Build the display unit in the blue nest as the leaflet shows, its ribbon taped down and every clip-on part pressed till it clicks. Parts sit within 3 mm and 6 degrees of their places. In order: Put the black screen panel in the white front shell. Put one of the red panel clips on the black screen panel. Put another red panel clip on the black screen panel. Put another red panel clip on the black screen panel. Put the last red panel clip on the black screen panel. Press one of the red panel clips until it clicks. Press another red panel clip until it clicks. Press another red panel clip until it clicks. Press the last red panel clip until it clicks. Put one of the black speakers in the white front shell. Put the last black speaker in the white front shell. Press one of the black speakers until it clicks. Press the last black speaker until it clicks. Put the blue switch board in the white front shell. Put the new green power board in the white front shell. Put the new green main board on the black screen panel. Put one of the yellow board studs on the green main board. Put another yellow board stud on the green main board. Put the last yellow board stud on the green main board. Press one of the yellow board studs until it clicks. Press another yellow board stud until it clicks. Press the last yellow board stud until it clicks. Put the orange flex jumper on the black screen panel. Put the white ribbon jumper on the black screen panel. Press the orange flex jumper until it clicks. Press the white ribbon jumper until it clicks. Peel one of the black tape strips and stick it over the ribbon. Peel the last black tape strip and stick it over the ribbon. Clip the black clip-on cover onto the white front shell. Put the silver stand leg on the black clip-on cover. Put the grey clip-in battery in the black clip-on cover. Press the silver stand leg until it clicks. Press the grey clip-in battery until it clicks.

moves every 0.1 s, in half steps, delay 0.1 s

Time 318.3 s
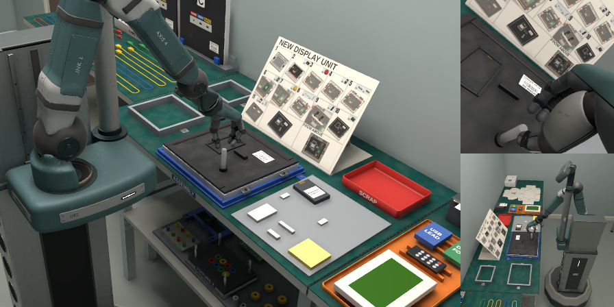C533 R504695573499600501585501553030t515522626i520573627m505561621e434575523

Rt500467498i495532497m501482458
Rt501475496i496522496m501492465
Rm501498483
Rm501499494
Rm500500496
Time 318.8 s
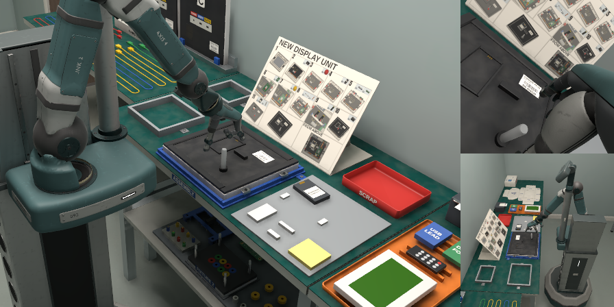C533 R504695573499600500585501553070t516489623i515604624m506543578e434576523

hold
Rm500501498
hold
hold
R534498491497500497500t500504501i500497501
R572498483493500495500t500517501i500487501
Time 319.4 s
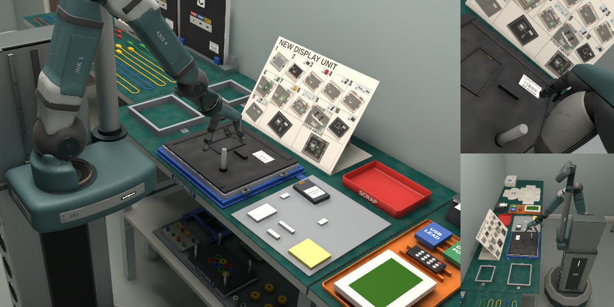C533 R507695572500600500585500553070t516488623i515603624m506544574e435576524

R603500476490500494500
R622502468489500491500t499512500i499489500
R633500462488498488500t500503500i500498500
R635502461486496488500t500501500i500498500
R633506462485494489500
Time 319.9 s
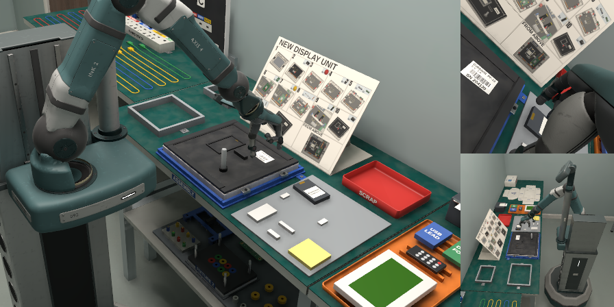C533 R539695564508599489584500554048t516504624i515590626m506544574e453583527

R623518465487494490500
R591544473490496492500
R558568481493496495500
R530572491
R510562496
